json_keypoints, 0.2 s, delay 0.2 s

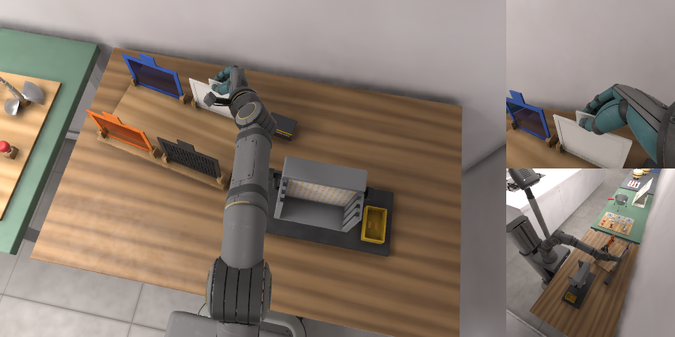R 678 184 163, 19 69 -70, 98 -18 9, 6, tips 13 30 104, 18 48 105, 4 49 105. Base. Camera 207 1 923, 35 7 -94, 20 -98 0
{"arm": {"points": [654.9, 101.2, 246.5, 665.0, 186.6, 161.8, 690.2, 182.0, 164.0], "thumb": [12.9, 30.1, 104.2], "index": [17.8, 47.5, 105.3], "middle": [3.7, 49.2, 105.1]}, "base": [0.0, 0.0, 0.000]}

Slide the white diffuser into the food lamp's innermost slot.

{"arm": {"points": [655.0, 101.2, 246.5, 667.8, 186.1, 162.0, 687.4, 182.5, 163.7], "thumb": [13.0, 29.9, 104.4], "index": [17.8, 45.7, 104.7], "middle": [3.7, 41.6, 105.2]}}
